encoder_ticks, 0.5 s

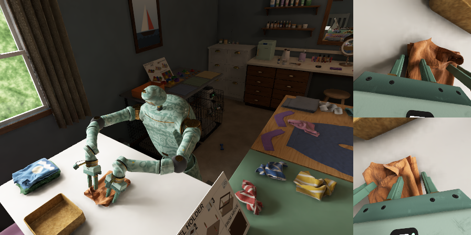R joints 115 23 -96 75 107 -75 76, 715 -79 22, 36 23 -90, 4 -97 -23, 48. L joints 104 22 -78 77 98 -90 85, 710 76 23, 38 -21 -90, 3 -97 24, 40. Torso joints 137. Base. Camera 1098 846 920, -69 -53 -49, -58 81 -6
3358,2305,951,2901,3270,1197,2909,48,3230,2300,1161,2927,3161,1030,3019,40,137,0,0,2048

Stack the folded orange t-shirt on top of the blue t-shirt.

3350,2313,956,2902,3280,1243,2893,38,3212,2308,1183,2932,3158,1068,3000,25,136,0,0,2048
